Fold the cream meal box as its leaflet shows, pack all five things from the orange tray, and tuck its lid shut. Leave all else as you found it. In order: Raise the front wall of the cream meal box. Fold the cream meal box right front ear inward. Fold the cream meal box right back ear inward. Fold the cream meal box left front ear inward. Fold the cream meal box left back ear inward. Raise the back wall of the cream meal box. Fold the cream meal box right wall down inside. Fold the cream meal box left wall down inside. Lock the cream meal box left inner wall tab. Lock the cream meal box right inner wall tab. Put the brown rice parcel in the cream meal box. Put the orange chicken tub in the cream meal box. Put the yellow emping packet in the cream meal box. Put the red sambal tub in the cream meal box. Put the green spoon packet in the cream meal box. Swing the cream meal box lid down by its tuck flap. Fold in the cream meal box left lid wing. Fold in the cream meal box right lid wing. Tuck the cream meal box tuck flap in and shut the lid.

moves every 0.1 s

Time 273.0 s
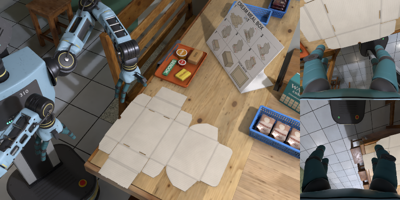C549 R413736405500600500570500571112t519434631i519566631m481566631r481434631e372697342 L480736474500600500430500429111t519566631i519434631m481434631r481566631e437677538

R498500500 L499499500
R490500491e488492492
R477500478e471489481
R464499465
R456499458
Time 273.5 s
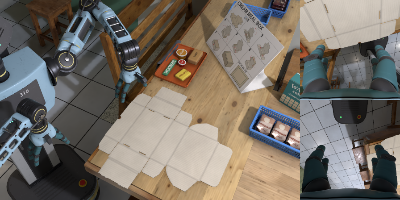C549 R407736398500600500570500571112t519434631i519566631m481566631r481434631e365695338 L480736474500600500430500429111t519566631i519434631m481434631r481566631e437677538

R453499455
R453500454
R453500454
R453500454
R452500454
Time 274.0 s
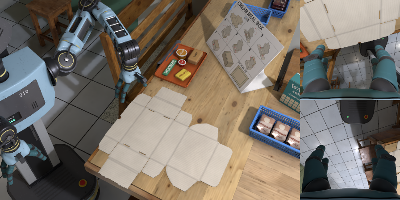C549 R389736380501600501570499571112t519434631i519566631m481566631r481434631e339698328 L480736474500600500430500429111t519566631i519434631m481434631r481566631e437677538

R452500454
R452500454
R457499456
R469499469
R482499482
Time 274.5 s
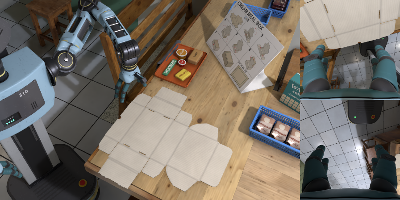C549 R373736364501600501570499571112t519434631i519566631m481566631r481434631e309701330 L479736474500600500430500429111t519566631i519434631m481434631r481566631e437677538

hold
hold
hold
hold
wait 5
L497501496498499501500
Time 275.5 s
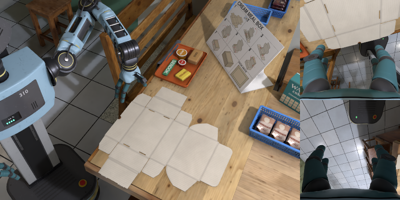C549 R372736363500600500570500571112t519434631i519566631m481566631r481434631e306701331 L480736474500600500430500429111t519566631i519434631m481434631r481566631e437677538

L494502488493497503500
L489504474486494507500e504504500
L483504458479490513500e509507499
L478501442471485519500e512510499
L475493427464479526500e515512498
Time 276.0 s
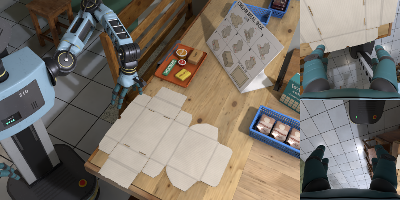C549 R372736363500600500570500571112t519434631i519566631m481566631r481434631e306701331 L475738462490598481437479425111t519566631i519434631m481434631r481566631e440679537

L475482416459472533500e518516497
L480469410456464542500e520519496
L492456408455456551500e522523495
L510447412457448561500e523525494
L533446422462442571500e525527491
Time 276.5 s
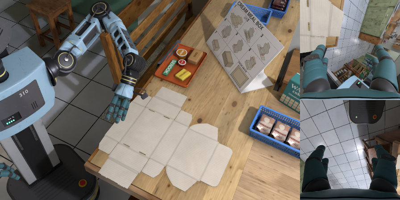C549 R372736363500600500570500571112t519434631i519566631m481566631r481434631e306701331 L468725426469557424503420440111t519566631i519434631m481434631r481566631e449686535

L556458436468438581500e526528488
L575482451476435589500
L583517467485434596500
L578556482495435601500
L559593495506438603500
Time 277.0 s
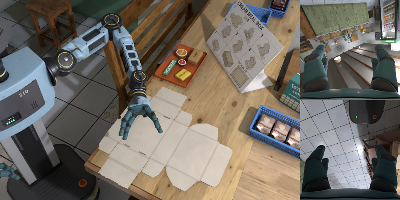C549 R372736363500600500570500571112t519434631i519566631m481566631r481434631e306701331 L496719406514513402598484512111t519566631i519434631m481434631r481566631e459698530

L528610497516446595500
L494608491526460578500
L463591485534476559500e531536456
L456563481538491536500e531530449
L463533482539503516500e529521445
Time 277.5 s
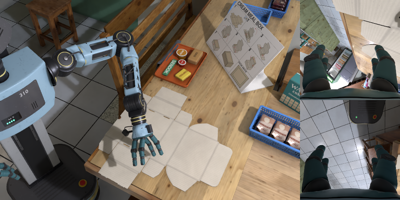C549 R372736363500600500570500571112t519434631i519566631m481566631r481434631e306701331 L497758402525565428552554567111t519566631i519434631m481434631r481566631e470711516

Re499497501 L476510486538510501500e526510443
L484495490535514494500
L488487494532514492500
L490483497528513492500
L492482500524511492500
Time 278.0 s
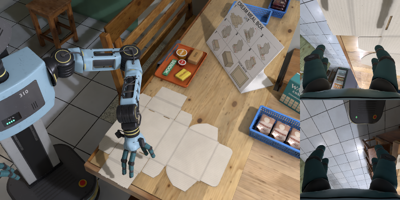C549 R372736363500600500570500571112t519434631i519566631m481566631r481434631e306701331 L490759399519591462563519575111t519566631i519434631m481434631r481566631e478713497

L493483501519509493500
R499499501 L495486502514506495500
L497491501509504497500
L499495501
hold
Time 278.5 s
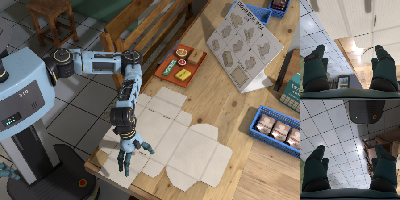C549 R372736363500600500570500571112t519434631i519566631m481566631r481434631e306700331 L488755400522595478570501571111t519566631i519434631m481434631r481566631e480711488

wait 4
L499499501
hold
hold
L499499501 B500502501
B499509506
B498521513
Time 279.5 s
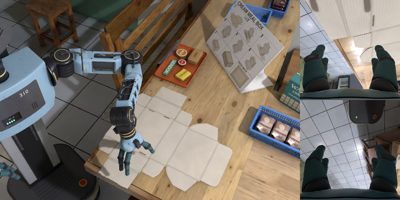C549 R373736363500600500570500572112t519434631i519566631m481566631r481434631e307700332 L489754401522595479570500571111t519566631i519434631m481434631r481566631e481711490

B497533520
R503498505500500501500 B496544527
B495553532
B494559536
B493563539
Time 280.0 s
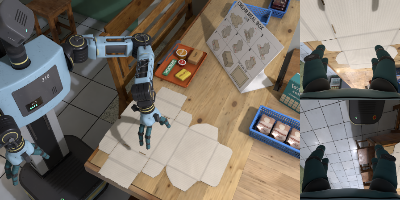C549 R397736385499600501562500578112t519434631i519566631m481566631r481434631e335700346 L508754434524595481562500578111t519566631i519434631m481434631r481566631e491711521

B492564540
B493563539
B494559537
B494553533
B495545527
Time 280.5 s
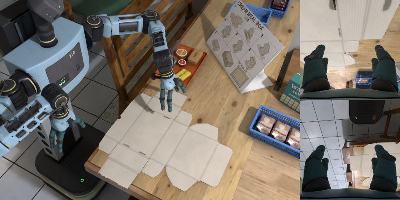C549 R425736418499600500551500586112t519434631i519566631m481566631r481434631e368700370 L528755482526595484551500586111t519566631i519434631m481434631r481566631e499711564

B497535521
B498522514
R498501497 B499510506
hold
hold
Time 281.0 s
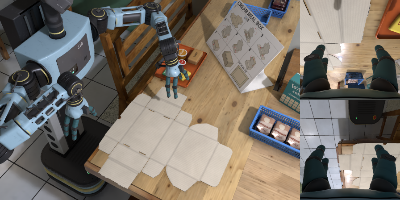C549 R433736428499600500547500588112t519434631i519566631m481566631r481434631e378701379 L533754497527595485547500588111t519566631i519434631m481434631r481566631e500711579

hold
hold
hold
R499495501e500496500 L499495501e500496499
R499489500e500489500 L499488500e500489499
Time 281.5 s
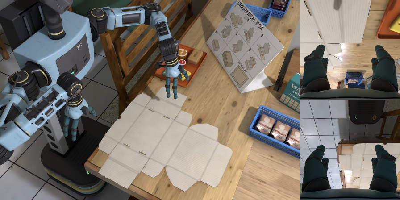C549 R433736428499600500547500588112t519434631i519566631m481566631r481434631e378700379 L533754497527595485547500588111t519566631i519434631m481434631r481566631e500711579

R499482500e500483500 L499482500e500482499
R499481500e500481500 L499481500e500482500
Le500488500
L499493500
hold
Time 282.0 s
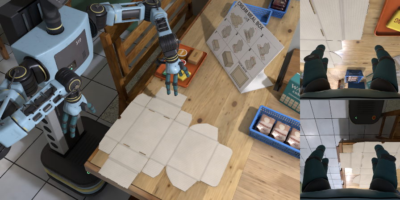C549 R433730428499600500547500588112t519434631i519566631m481566631r481434631e378695379 L533749497527595485547500588111t519566631i519434631m481434631r481566631e500705579

hold
R499499501
hold
R499499501
R501500500t500504500i500496500m500496500r500504500 Lt500495500i500505500m500505500r500495500
R512506492499500499500t500512500i500488500m500488500r500512500 L504502499t500488500i500512500m500512500r500488500
R525514482499500498500t500512500 L508506497t500488500i500512500m500512500r500488500
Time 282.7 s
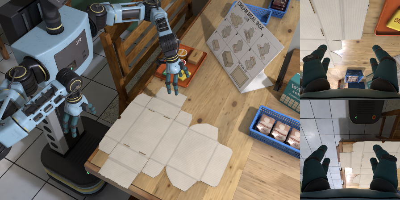C549 R434731427499600500547500588101t519442632i519559632m481559632r481441632e378695379 L534749496527595485547500588100t519558631i519441631m481441631r481559632e500705578

R536520474497501496500t500511500i500489500m500489500r500511500 L512510494500501499500t500489500i500511500m500511500r500489500
R542523470496501494500t500511500i500490500m500490500r500510500 L514512493t500489500i500511500m500511500r500489500
R543524469495501492500t500511500i500489500m500489500r500511500 L515512493t500489500i500511500m500511500r500489500
R544524469495501491500t500511500i500489500m500489500r500511500 L515512494499501499500t500489500i500511500m500511500r500489500
R544524469495501491500t500511500i500489500m500489500r500511500 L514511493t500489500i500511500m500511500r500489500
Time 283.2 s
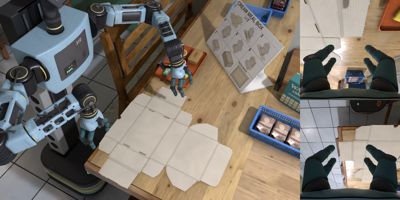C549 R451740415507600496548500588069t519459631i519544632m481544632r481456632e383699378 L539754494527595485548500588068t519541631i519457631m481457631r481543631e501707575

R544524469495501491500t500511500i500489500m500489500r500511500 L514512493499501499500t500489500i500511500m500511500r500489500
R544524469495501491500t500510500i500489500m500489500r500511500 L515512493t500490500i500511500m500511500r500489500
R544524468495502491500t500505500i500495500m500495500r500505500e517507502 L515512493499501499500t500495500i500505500m500505500r500495500
R544524468495502491500t500503499i500495499m500495499r500505499e517506502 L514512494499501498500t500497500i500505500m500505500r500495500
R545523468494501491500t500503499i500496499m500496499r500504499 L513513494t500495499i500507499m500507499r500493499
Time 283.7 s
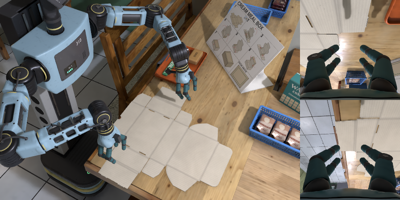C549 R469750403516598490550500587047t519469631i519533631m481533631r481467631e389702379 L546758491528595484549500587047t519531631i519467632m481467632r481532632e502709571

R545523468494501491500t500508498i500488498m500488498r500512498 L513514494500501499500t500499500i500503500m500503500r500497500
R545524469495501491500t500502500i500497500m500497500r500503500 L512515495500502499500
R544525469495501491500t500498500i500500501m500500501r500500501 L510516495t500502500i500499500m500499500r500501500
R542527470495501491500t500496501i500504501m500504501r500496501 L507517497499501498500e501503494
R535533475496501493500 L504518498
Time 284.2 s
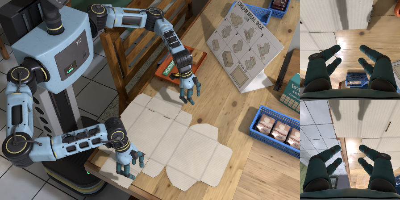C549 R487760391526595485551500586042t519471631i519529631m481529631r481471631e397706381 L550765488529594483551500586044t519530631i519470631m481470631r481530631e503712568

R526538481497501495500i500501500 L501519500
R516532488 L499514500
R508521494 L499509501
R503509497499500498500
hold
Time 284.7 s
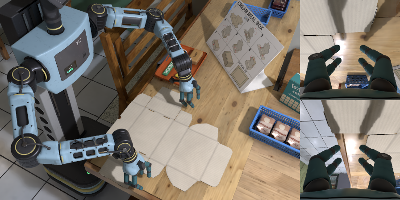C549 R492770387529594483551500586043t519470631i519530631m481530631r481470631e401710382 L550770488530594483551500586044t519530631i519470631m481470631r481530631e502713568

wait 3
L499499500
R500499501
hold
L499499500
L499499500
hold
L499499500
hold
hold
R499508503 L500508502
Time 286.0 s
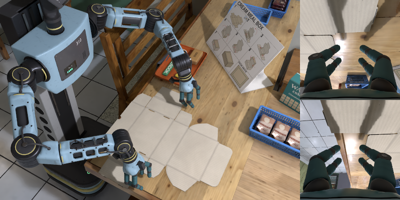C549 R492770387529594482551500586043t519470631i519530631m481530631r481470631e401711382 L550770488530594483551500586044t519530631i519470631m481470631r481530631e502713568

R499517504 L501517503
R498520505 L500521504
R497518504 L497518503
R494511504 L493511500
R491506504 L488505497
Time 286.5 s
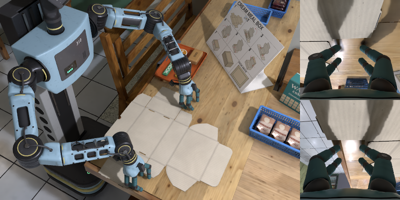C549 R492776388529594482551500586043t519470631i519530631m481530631r481470631e401713383 L550775489530594482551500586044t519530631i519470631m481470631r481530631e502715568

R485503500 L482503490
R479502495 L478503484
R471502489 L474503479t500499500
R465502485t500499500 L471503477i500497501
R464502484 L472503477t500498500
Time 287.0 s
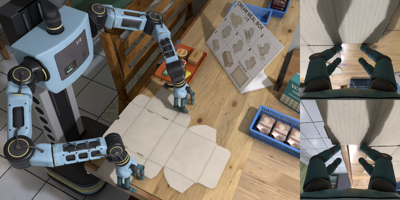C549 R484776386530594482551500586045t518470631i519531631m481530631r481470631e393712381 L542776484530594483551500586041t518532631i519474630m481470631r481530631e502716565

R468502485 L475503480t501497500i500494501
R477502490 L482503486i500493501
Ri500498500 Li500492501
Li500491502
Ri500497500
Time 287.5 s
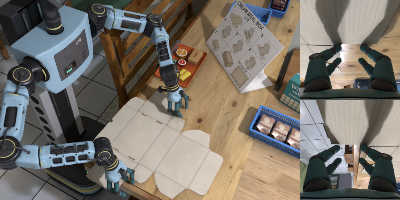C549 R476776382530594483551499586045t518470631i519531631m481530631r481470631e385711380 L536775478530594483551499586042t519531631i519473630m481470631r481530631e502717562

Li500491502
Lt500497501
R499501499t500505500i500494500m500495500r500505500 L499502499t500494500i500500501m500505500r500495500
R500496498i500495500 L500498498i500503501
R502489500500499501500t500505500m500495500r500505500 L498491497500502500500i500505500m500505500r500495500
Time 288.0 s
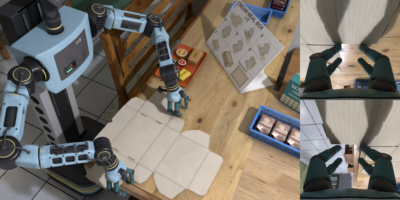C549 R476776382529594483551499586040t518473631i519529631m481527631r481473631e385711380 L536775478530594483551500586038t519527631i519473631m481473631r481527631e503717562

R505479515501496505500t500504500i500495500m500496500r500504500e514493500 L485480498502510498500t500496499i500506499m500507499r500493499
R509472535502492509500i500496499m500495499r500505499e526491501 L467470499505519495500t500487496i500521493m500521493r500479493
R513476555503487513500t500509497i500486496m500485495r500515495 L447473500508530492500t500479492i500531486m500532486r500468486
R518486569505485516500t500503499i500495499m500495499r500505499 L434482499511537489500t500501501i500497501m500497501r500503501e502490503
R521495576506483518500t500499501i500501501m500502501r500498501 L427491498513542488500e503491497
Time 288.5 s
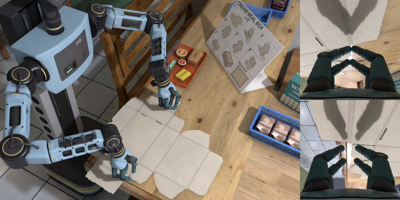C549 R479768396520597489542502591021t519481629i519518629m481516629r481484629e395709381 L523767477532593481571490569000t519511627i519496624m481493625r481507625e503714564

R523501578507483517500t500496502i500505502m500507502r500493502 L424495496513544488500i500481507
R521508576507484515500 L422497496514545488500
R518513569506487512500 L421497497515545487500
R512512549504491508500 L421496497515545486500t500501500
R506508528 L421496497516545486500
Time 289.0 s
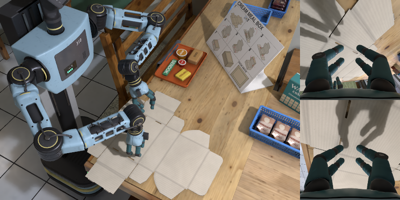C549 R487771422502600498524501597029t518477631i519523631m481523631r481477631e418712390 L497766475536591478593468521028t519522631i519478631m481477631r481522631e504712557

L421496496516544486500
L422498496516543486500
L428507497514535488500
L438516498510526491500
L456516499506515495500
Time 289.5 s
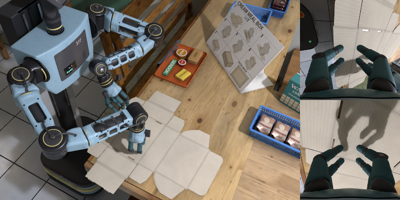C549 R488772426500600500521500598029t518477631i519523631m481523631r481477631e420713392 L465767474540588475579453460029t519523631i519477631m481477631r481523631e502712534

L474511499503508498500
hold
hold
hold
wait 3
L500500501
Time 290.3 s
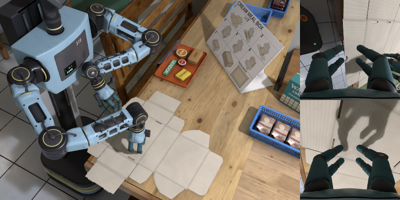C549 R488772426500600500521500598029t518477631i519523631m481523631r481477631e420713392 L459770473540588475575453453029t519523631i519477631m481477631r481523631e500714528

L500500502
hold
hold
hold
R503508501 L503511501499500498500
R505516501 L506521501498500496500
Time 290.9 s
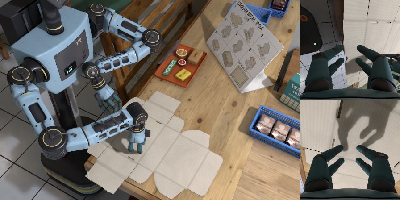C549 R488773426500600500521500598029t518477631i519523631m481523631r481477631e420713392 L459770473540588475575453453029t519523631i519477631m481477631r481523631e500715529

R505519501 L507528500497500495500
R503517501 L506528500496501494500
R500511501 L507521497496501494500
L510512494
L514501491
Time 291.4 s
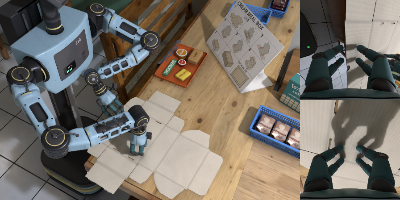C549 R489777426500600499521501598029t519477631i519522631m481522631r481477631e421715393 L462779473546584471571445455029t519523631i519477631m481477631r481523631e499717528

L515491491500500501500
Ri500501501m500501501 L513482492502500503500
L513475492503500505500
L515469490504500506500
Ri500502501m500502501 L520465487504500506500i500503499
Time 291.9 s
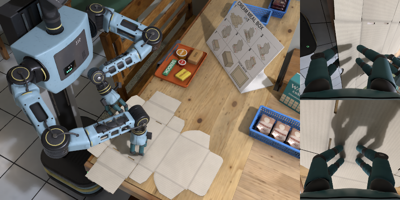C549 R490777426500600500521500598029t519477631i519522631m481522631r481477631e421715393 L467773470543586473573449454033t519523631i519473632m481473632r481523631e502713532

L526467483503499506500i500505499m500505499
L532473479503499506500i500506499
L535483477503500506500i500507499m500507499
Rm500503501 L538492476503500505500
Ri500503502 L536502477502500504500i500508499m500508499
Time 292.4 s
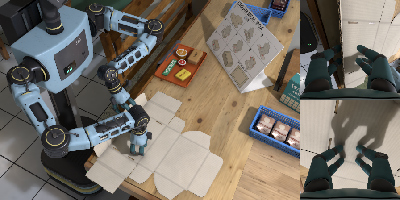C549 R490777426500600500521500598029t519477631i519522631m481522631r481477631e421715393 L478764463536591478577458451032t519523631i519475631m481474631r481523631e504706535

L534510479502500503500i500507499m500507499
L528518482501500503500i500506499m500506499
Rm500504502 L524522485501500502500
R498508500500500500500 L518523489501500502500
Ri500504501 L514523491501500501500i500503499
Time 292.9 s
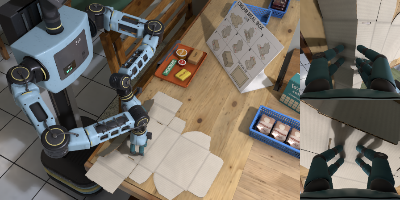C549 R490777426501600500521500598029t518477631i519521631m481522631r481477631e421715393 L487768456531593480578463450028t519523631i519479630m481478630r481523631e503708535

R499508500 L512523493
Rm500505501 L511521493500499500500m500503501
Ri500505501 L506508497501499501500i500500502
R503503497 L503502497500500500500i500498503m500498503r500498500
Ri500506501 Lt500495499i500502501m500502501r500493498
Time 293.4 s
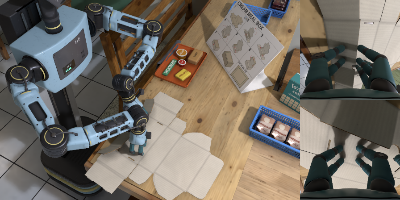C549 R489777427501600500521500598029t518477631i519522631m481522631r481477631e421715393 L488770456527594482579467449027t519524631i519480629m481480629r481523631e503709535

Rm500505501 Lt500492498i500507499m500507499r500488497
Lt500491498i500509498m500509498r500486496
Ri500504501 Li500510498m500510498
Ri500503501 Lt500493498i500509498m500508498r500489497
L501505499t500496499i500506499m500505499r500493498
R500504501i500502501 L500503499501500500500t500498500i500503500m500502500r500496499
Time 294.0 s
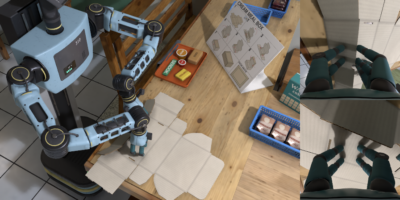C549 R490777426500600500521500598031t519478631i519524631m481523631r481477631e421715393 L489769456528594481579467449025t519522631i519480630m481480630r481521631e503708535

R500508501 L499498499503501504500i500502500m500501500r500497499
R500510501t500499500 L496494501505502507500t500499500i500501501m500500501r500498500
R500511500i500502501 L491491504507502510500i500500501m500499501r500499500
Ri500502501 L486493510508501512500t500502500i500497501m500497501r500503501
Rt500499501 L484499518509501513500m500497501
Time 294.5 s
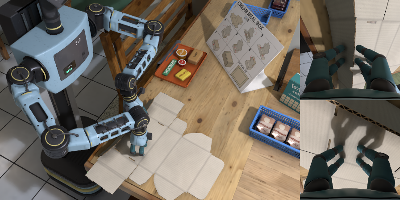C549 R490777426500600500521499598031t519477631i519524631m481523631r481477631e421715393 L486767457519597488581478445025t519521631i519479631m481479630r481520631e503707535

L485508523509500513500t500502500i500497500m500497501
Ri500501501 L489516525509500513500i500498500r500502500
L493520522508500512500
Rm500504501r500500501 L496516514m500501500
L498510507503500505500i500501500
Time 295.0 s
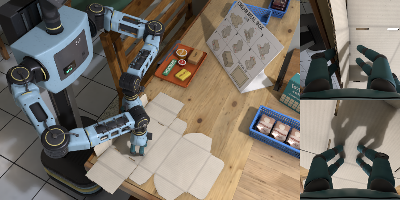C549 R490777426500600500521500598031t519477631i519524631m481523631r481477631e421715393 L481772465503600498583497444031t519523631i519476631m481476631r481523631e504711539

hold
Rt500498501
Ri500500501
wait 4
L501501500
hold
Ri500499501
hold
L501500499
hold
hold
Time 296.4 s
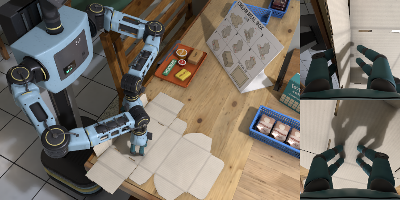C549 R490777426500600500521500598030t519477631i519524631m481523631r481477631e421715394 L481773466501600499583499444030t519523631i519477631m481477631r481523631e504712539

L502498500503500503500t500497500i500504500m500504500r500496500
Ri500499501 L504496500504500505500t500495500i500505500m500505500r500495500
L504495500504500505500i500505500m500505500r500495500
Lt500495500i500505500m500505500r500495500
Ri500498501 L501499500t500495500i500505500m500505500r500495500
